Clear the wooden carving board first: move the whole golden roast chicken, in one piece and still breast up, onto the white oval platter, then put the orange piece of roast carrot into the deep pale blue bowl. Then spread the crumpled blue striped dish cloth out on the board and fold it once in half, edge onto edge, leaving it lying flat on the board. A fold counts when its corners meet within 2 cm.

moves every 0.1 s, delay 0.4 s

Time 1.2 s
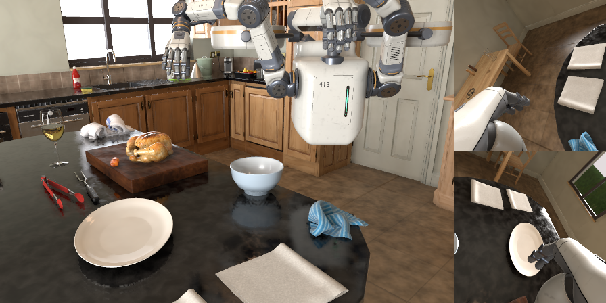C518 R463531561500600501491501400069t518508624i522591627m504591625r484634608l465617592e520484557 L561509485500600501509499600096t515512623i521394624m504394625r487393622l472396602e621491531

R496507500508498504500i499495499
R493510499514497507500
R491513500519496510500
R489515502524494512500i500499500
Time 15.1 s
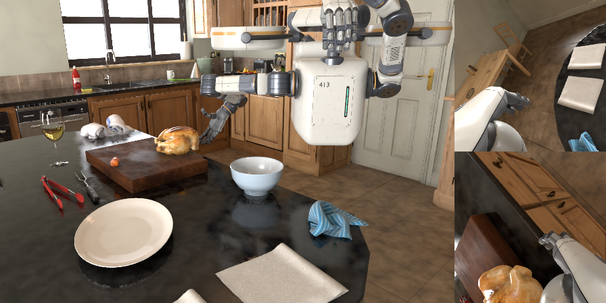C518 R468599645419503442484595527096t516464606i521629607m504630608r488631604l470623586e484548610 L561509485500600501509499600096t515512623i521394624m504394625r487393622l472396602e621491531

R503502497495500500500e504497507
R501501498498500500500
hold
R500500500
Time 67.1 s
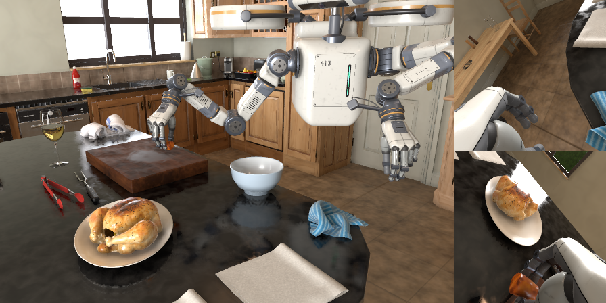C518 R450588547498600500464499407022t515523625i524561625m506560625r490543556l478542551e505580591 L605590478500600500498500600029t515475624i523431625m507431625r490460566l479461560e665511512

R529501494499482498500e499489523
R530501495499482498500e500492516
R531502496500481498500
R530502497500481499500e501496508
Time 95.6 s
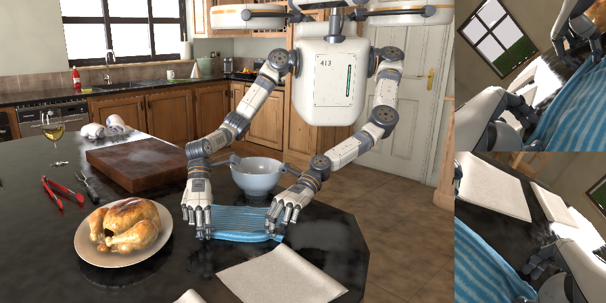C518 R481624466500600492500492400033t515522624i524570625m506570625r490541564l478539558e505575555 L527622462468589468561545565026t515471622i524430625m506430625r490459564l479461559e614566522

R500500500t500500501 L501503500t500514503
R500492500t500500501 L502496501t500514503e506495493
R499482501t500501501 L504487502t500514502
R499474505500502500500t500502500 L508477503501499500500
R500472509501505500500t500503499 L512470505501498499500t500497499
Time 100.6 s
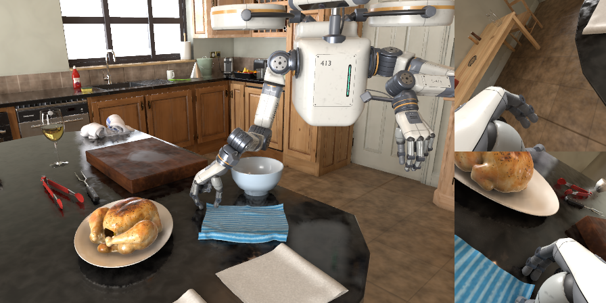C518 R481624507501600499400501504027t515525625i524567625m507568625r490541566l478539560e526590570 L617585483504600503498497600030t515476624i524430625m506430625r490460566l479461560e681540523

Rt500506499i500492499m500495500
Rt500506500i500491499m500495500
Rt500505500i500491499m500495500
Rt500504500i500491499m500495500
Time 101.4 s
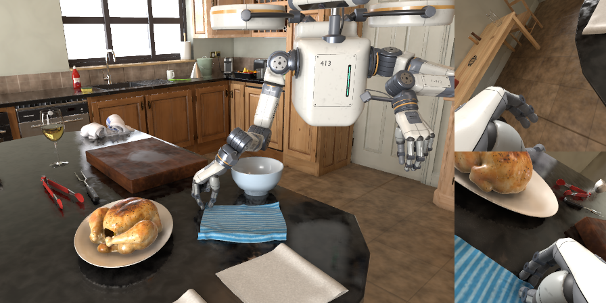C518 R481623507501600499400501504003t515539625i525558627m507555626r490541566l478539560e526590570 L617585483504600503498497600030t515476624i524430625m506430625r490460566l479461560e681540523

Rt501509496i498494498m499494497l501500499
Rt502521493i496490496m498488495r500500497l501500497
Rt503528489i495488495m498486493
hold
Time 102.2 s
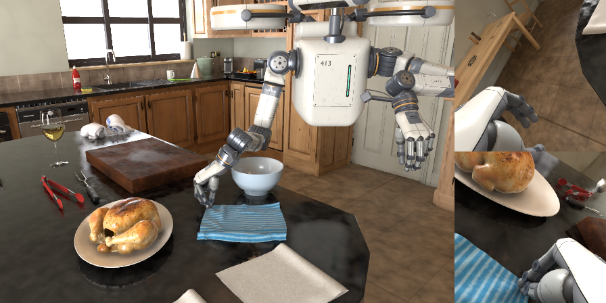C518 R481624507502600500400502504000t515543625i522547625m508551626r490541563l479539557e526590570 L617585483504600503498497600030t515476624i524430625m506430625r490460566l479461560e681540523

Rl500501498
R502507500r499501497l500500498
R501502501l500500498
R499495504l500501498
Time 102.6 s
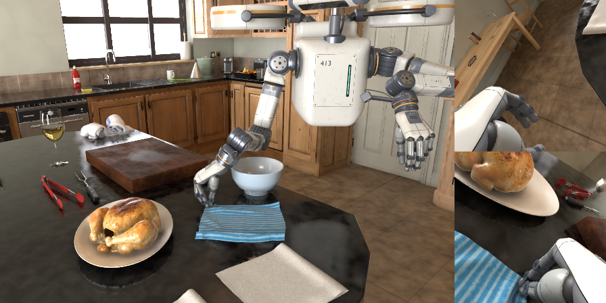C518 R481624507502600500400502504000t515542626i521548625m508550626r491541559l479540554e526590570 L617585483504600503498497600030t515476624i524430625m506430625r490460566l479461560e681540523

R493491509500501500500r500501499
R487489514500502501500l500501499
R482493519500503501500r500501499
R479497523500504502500r500501499
R476499525501505502500
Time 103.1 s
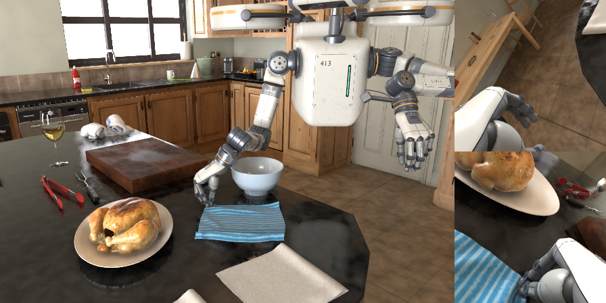C518 R480622509502600500400502504000t514542626i521548625m508550626r490541557l478541551e525590571 L616585483504600503498497600030t515476624i524430625m506430625r490460566l479461560e681540523

R476499525501505502500
R476499525500504502500
R477499524500504502500
R480500522501504502500e492496513
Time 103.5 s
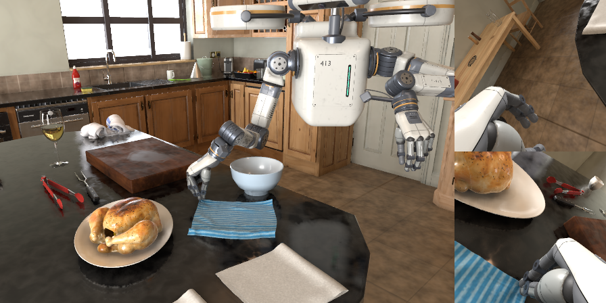C518 R473620517500600500400500509000t514542626i521548625m508550626r490542556l478542551e522590577 L616585483504600503498497600030t515476624i524430625m506430625r490460566l479461560e681540523

R483500518501504502500
R489499511
hold
hold
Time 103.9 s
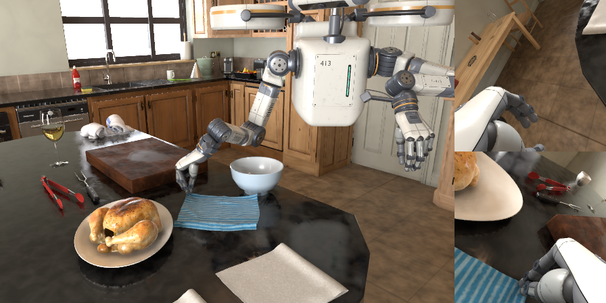C518 R461619528498600501401498516000t514542626i521548625m508550626r490543556l478542551e519589583 L616585483504600503498497600030t515476624i524430625m506430625r490460566l479461560e681540523

R500500500
hold
R496497506500501500500
R490492513500502501500
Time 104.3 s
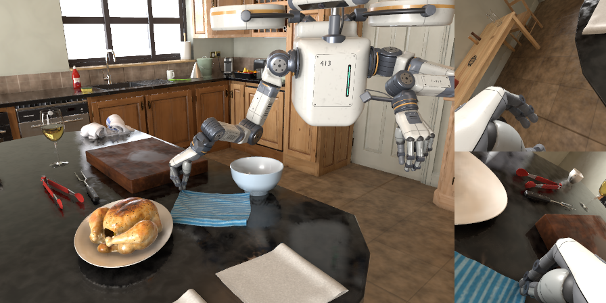C518 R458619531497600501402496518000t514542626i521548625m508550626r490543556l478542551e518588584 L616585483504600503498497600030t515476624i524430625m506430625r490460566l479461560e681540523

R486487518500502501500
R484484522500503501500
R483484523500503501500
R482485524500503501500
R481487525500503501500
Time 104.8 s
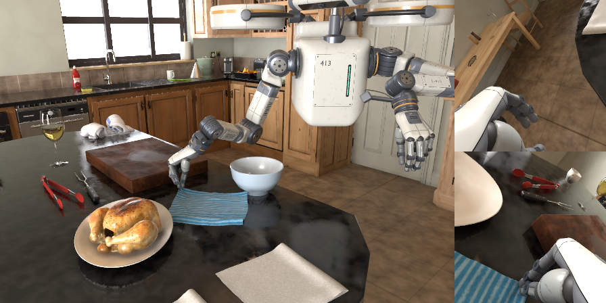C518 R456617535496600501402496520000t514542626i521548625m508550626r490543556l478542551e517587587 L616585483504600503498497600030t515476624i524430625m506430625r490460566l479461560e681540523

R481491526501503501500
R481495527
R481498529500502500500
R480499530500502500500e496494515
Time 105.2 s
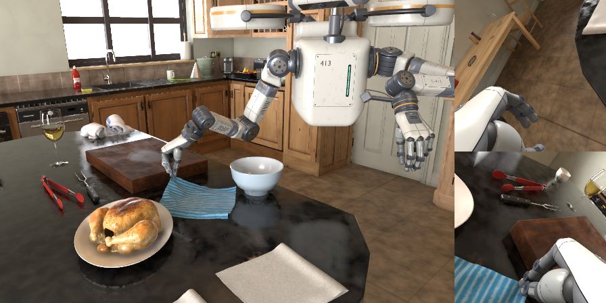C518 R447609547495600501403495525000t514542626i521548625m508550626r490543556l478542551e514585591 L616585483504600503498497600030t515476624i524430625m506430625r490460566l479461560e681540523

R480500530501502501500e496493515
R480500529501502501500
R480501529500502501500
R480501530
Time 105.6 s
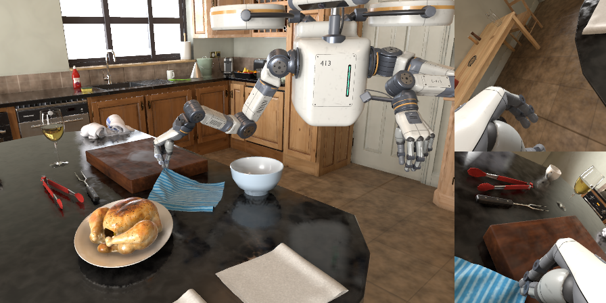C518 R438608559495600501404494528000t514542626i521548625m508550626r490543556l478542551e512583597 L616585483504600503498497600030t515476624i524430625m506430625r490460566l479461560e681540523

R481501530500502500500
R480500529500502501500
R480500529
R480500529501501502500
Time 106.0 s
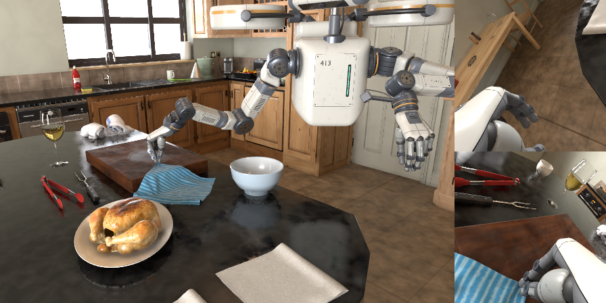C518 R430608570494600502405494530000t514542626i521548625m508550626r490543556l478542551e511580601 L616585483504600503498497600030t515476624i524430625m506430625r490460566l479461560e681540523

R481500529501502502500
R481500529501502502500
R481501529501501503500
R480501529501501503500
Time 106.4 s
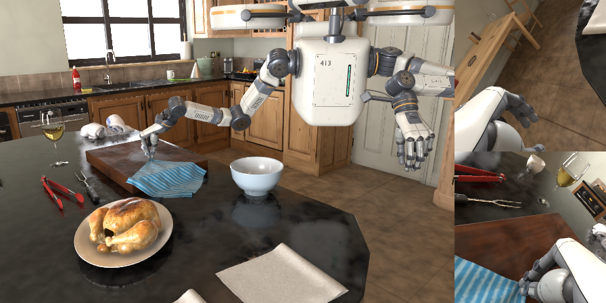C518 R421608585493600502405492532000t514542626i521548625m508550626r490543556l478542551e508577605 L616585483504600503498497600030t515476624i524430625m506430625r490460566l479461560e681540523

R480501529501501503500
R480501529501501503500
R480500529501501503500
R480500529501501503500
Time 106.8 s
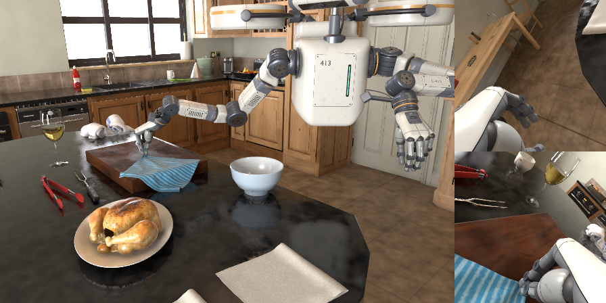C518 R413608596490599503406489533000t514542626i521548625m508550626r490543556l478542551e505574607 L616585483504600503498497600030t515476624i524430625m506430625r490460566l479461560e681540523

R481501528502501503500
R483501526
R485500521501501502500
R491500513
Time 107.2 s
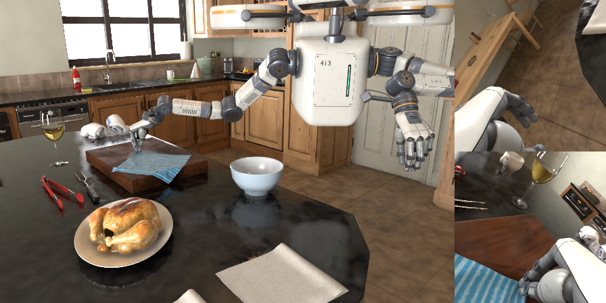C518 R403608610486599505407485534000t514542626i521548625m508550626r490543556l478542551e500569608 L616585483504600503498497600030t515476624i524430625m506430625r490460566l479461560e681540523

R497500505
hold
hold
R499502503
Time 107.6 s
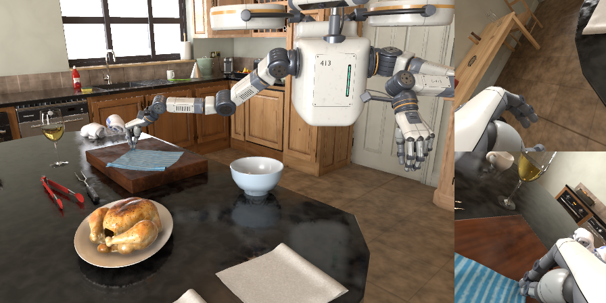C518 R397609620484598506408483535000t514542626i521548625m508550626r490543556l478542551e495563608 L616585483504600503498497600030t515476624i524430625m506430625r490460566l479461560e681540523

R498504506
R498504507
R498504506
R499502504
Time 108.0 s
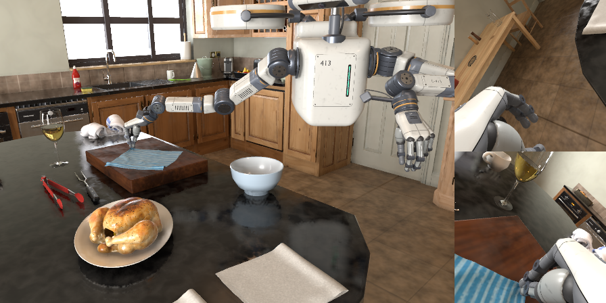C518 R396609620483598507408482535000t514542626i521548625m508550626r490543556l478542551e495563608 L616585483504600503498497600030t515476624i524430625m506430625r490460566l479461560e681540523

hold
hold
hold
hold
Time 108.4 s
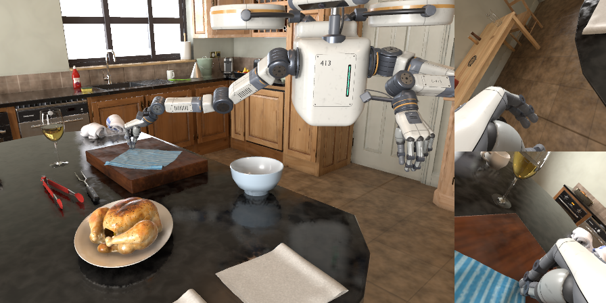C518 R395610623483598507408482535000t514542626i521548625m508550626r490543556l478542551e494562607 L617585483504600503498497600030t515476624i524430625m506430625r490460566l479461560e681540523

R500502500
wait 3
Rt503523491i500490496m497490494r500500501l500500501
Rt502507497i502501500m499501498r500500503l501498502
Rt501490499i503516501m499514499r500498508l500499504
Rt502485499i501522501m500514498r500499506l500498505
Rt502482499i501520500m500518499r500499503
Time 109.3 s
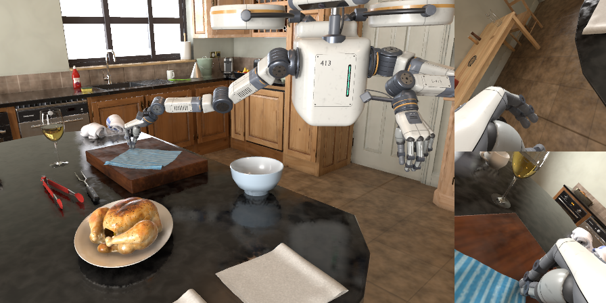C518 R395610623483598507408482535000t514542626i521547625m507550626r490543556l478542551e494562607 L617585483504600503498497600030t515476624i524430625m506430625r490460566l479461560e681540523

R500501500t501480499i500512499m500510500r500500502l500500502
Rt500483499i500504500m500504501r500500502l501500502 L500500500
Rt500486500
Rr500500502l500500502
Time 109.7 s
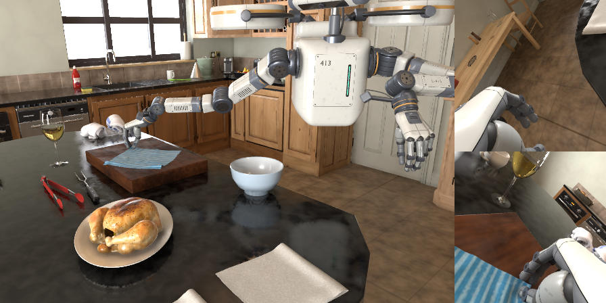C518 R395610623483598507408482535022t516531623i524567626m506568624r490541563l478539556e494562607 L617585483504600503498497600030t515476624i524430625m506430625r490460566l479461560e681540523

Rt500494501l500500502
Rt499496502r500499501
Rt499497502
R501498501t499498502
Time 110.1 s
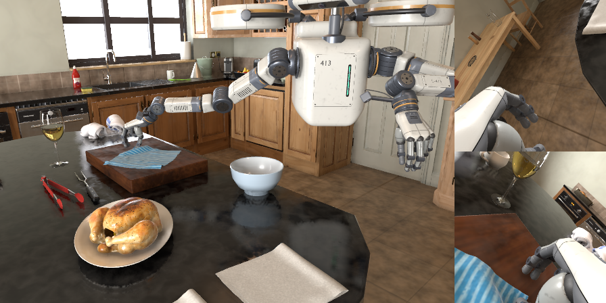C518 R395610623483598507408482535035t516519622i524570626m506569625r490541566l478540559e494561607 L617585483504600503498497600030t515476624i524430625m506430625r490460566l479461560e681540523

R502489501t499499502
R503480500500501500500t500501501
R507473499500503500500t500505500
R514475497499507499500t500506499e509503511
R520481496498513498500
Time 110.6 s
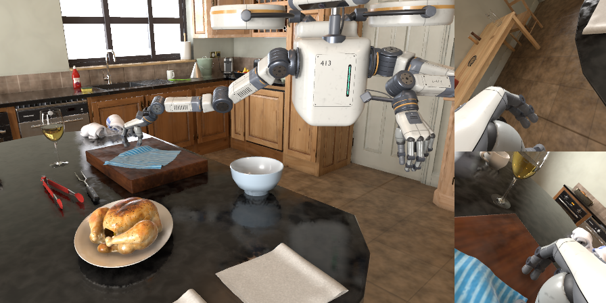C518 R396609623484598507408483535037t515518624i524570626m506569625r490540566l479540560e494562608 L617585483504600503498497600030t515476624i524430625m506430625r490460566l479461560e681540523

R524487495497517497500
R526489494497518496500
R527490493497518496500
R527492494497517496500
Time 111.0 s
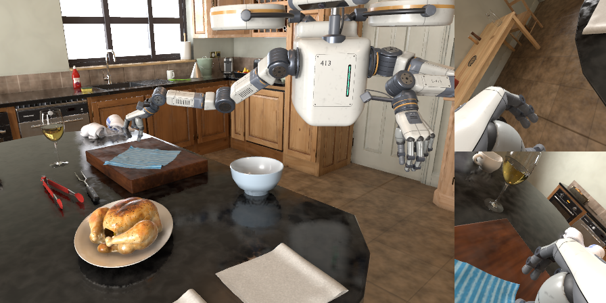C518 R402598622486599507412484546032t515523624i524570626m506569625r490540566l479540560e498563612 L617585483504600503498497600030t515476624i524430625m506430625r490460566l479461560e681540523

R526494494497517496500
R526496494498518496500
R526498495498518496500
R524500495497518497500
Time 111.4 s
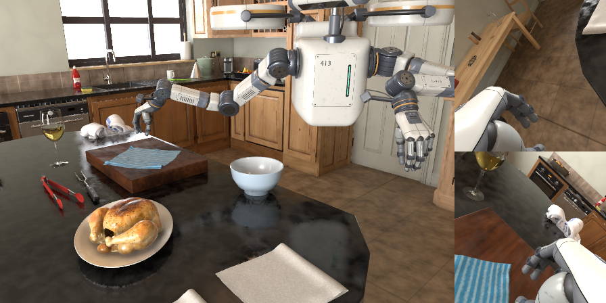C518 R412594620491599505425490565031t515524624i524570626m506569625r490540566l479540560e501567612 L617585483504600503498497600030t515476624i524430625m506430625r490460566l479461560e681540523

R523502495497518498500
R523504495498518498500
R523505496498518498500e503506496
R523505496498517499500e504506495
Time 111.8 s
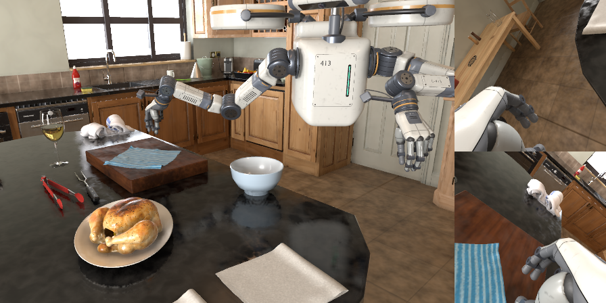C518 R423592617497600504445495583031t515524624i524570626m506569625r490540566l479540560e502570609 L617585483504600503498497600030t515476624i524430625m506430625r490460566l479461560e681540523

R518504496498515500500e503513480
R513504497499512500500e501520454
R514505497499510498500e500517450
R514505497499509497500e501509468
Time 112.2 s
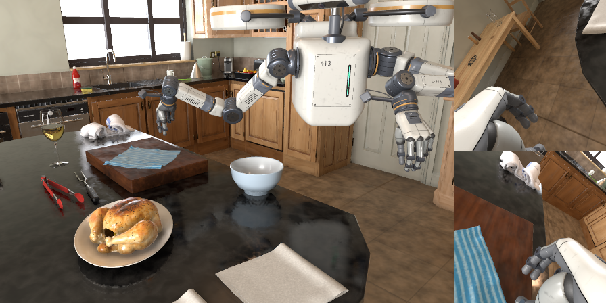C518 R434594616499600501469499595031t515524624i524570626m506569625r490540566l479540560e504573606 L617585483504600503498497600030t515476624i524430625m506430625r490460566l479461560e681540523

R513505499499509498500e502505482
R512504499499509499500e502504483
R509502498500507500500e501502485
hold
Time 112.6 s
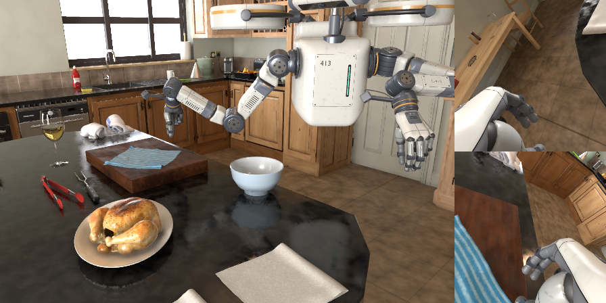C518 R440595614499600498487501599031t515524624i524570626m506569625r490540566l479540560e505580590 L616585483504600503498497600030t515476624i524430625m506430625r490460566l479461560e681540523

hold
R500501500
hold
R500502500
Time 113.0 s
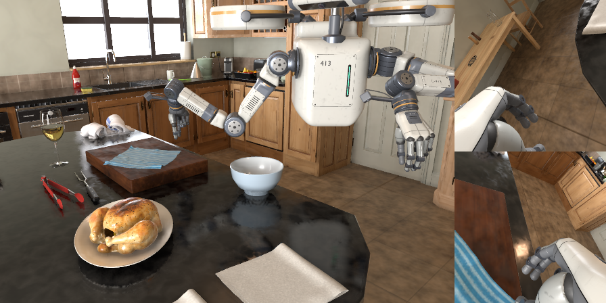C518 R445596613500600498499502600031t515524624i524570626m506569625r490540566l479540560e505581584 L617585483504600503498497600030t515476624i524430625m506430625r490460566l479461560e681540523

R499509499500501500500e501502492
R499517498e503503484
R499522497500501500500e505503482
R499524497500502500500e505503482
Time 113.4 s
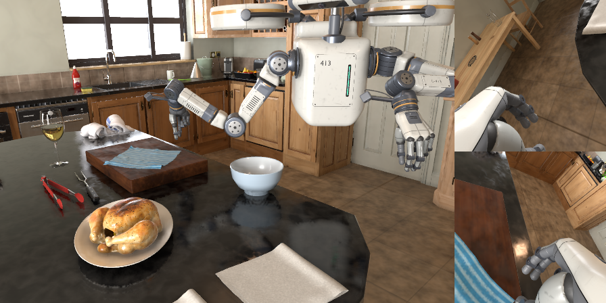C518 R445597613500600498498502600031t515524624i524570626m506569625r490540566l479540560e506581584 L617585483504600503498497600030t515476624i524430625m506430625r490460566l479461560e681540523

R499522497e503502483
R500518498500501500500e503501486
R500515499e503501492
R500511500
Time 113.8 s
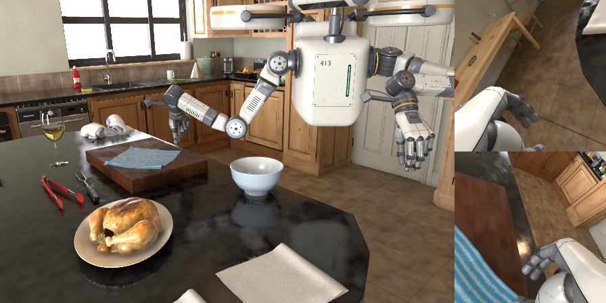C518 R444604613500600498500502600031t515524624i524570626m506569625r490540566l479540560e507583577 L616585483504600503498497600030t515476624i524430625m506430625r490460566l479461560e681540523

R500509499i500501500
hold
Rm500502501
Rt501501500i500502501
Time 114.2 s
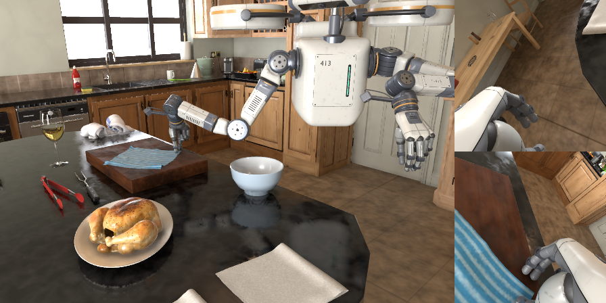C518 R444611612499600498502502600030t515524624i524568625m506568625r490540566l479540560e508583573 L617585483504600503498497600030t515476624i524430625m506430625r490460566l479461560e681540523

Rt501505500i500498501m500497501
R500507498i500497501m500496501
Ri500496500
Rt500504500i500495500m500495500
R501507497t500504500i500495500m500495500
Rm500495500
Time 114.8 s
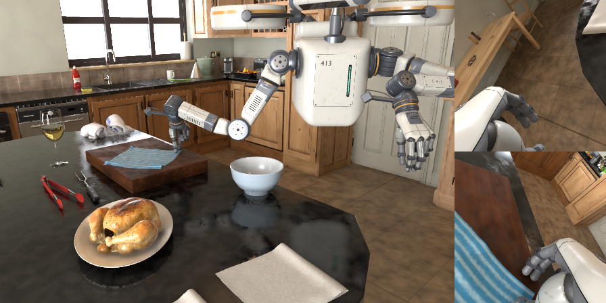C518 R444611613499600499502501600025t515527624i523567625m506566625r490540566l479540560e508583573 L617585483504600503498497600030t515476624i524430625m506430625r490460566l479461560e681540523

Rt500504500i500493500m500495500
Rt500504500i500493499m500495500
Ri500492499m500495500
R500508496t500504500i500491499m500495500
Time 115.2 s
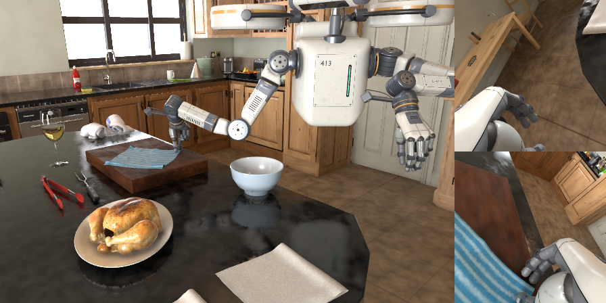C518 R444610613499600499502501600017t515531624i524565626m506561625r490540566l479540560e508583573 L617585483504600503498497600030t515476624i524430625m506430625r490460566l479461560e681540523

Rt500504500m500495500
Ri500492499m500495500
Rt499504500i499491499m500495500
Rt499504500i499491499m500495500
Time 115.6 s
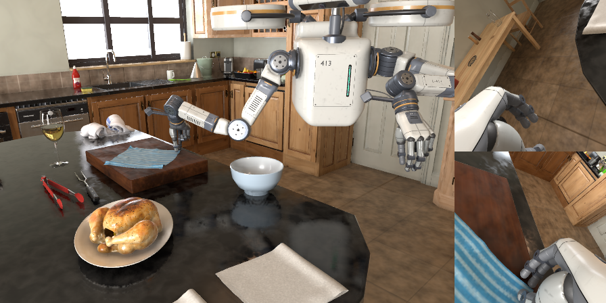C518 R444610613499600500502500600009t515535624i524562626m506555626r490540566l479540560e508583573 L617585483504600503498497600030t515476624i524430625m506430625r490460566l479461560e681540523

Rt500504500i499491498
Rt500505500i499491498
Rt500507499m500498499
Rt500507499
